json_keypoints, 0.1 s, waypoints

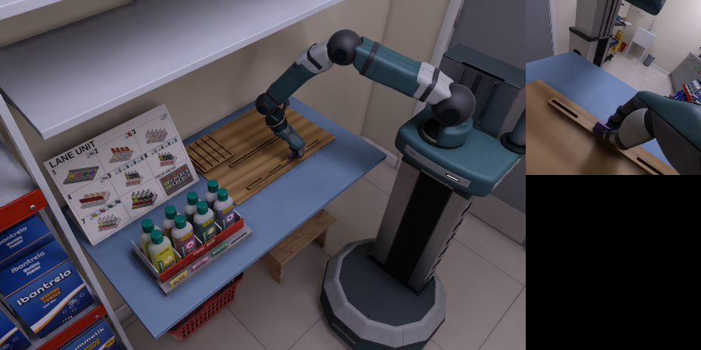R 215 -427 903, -26 -12 -96, -2 99 -12, 0, tips 16 40 124, 21 53 125, 6 53 125. Base. Camera 1125 345 2022, -48 -50 -72, -73 69 1
{"arm": {"points": [245.9, -411.8, 1017.5, 215.0, -436.7, 903.8, 214.6, -416.9, 901.4], "thumb": [15.6, 40.4, 123.8], "index": [21.4, 52.7, 124.7], "middle": [5.7, 53.1, 124.8]}, "base": [0.0, 0.0, 0.000]}

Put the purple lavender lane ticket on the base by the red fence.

{"arm": {"points": [246.1, -411.5, 1042.7, 215.3, -436.6, 928.9, 215.0, -416.2, 926.4], "thumb": [21.2, 80.8, 99.1], "index": [18.4, 26.9, 109.9], "middle": [5.1, 38.3, 116.9]}, "base": [-0.4, 0.0, 0.000]}
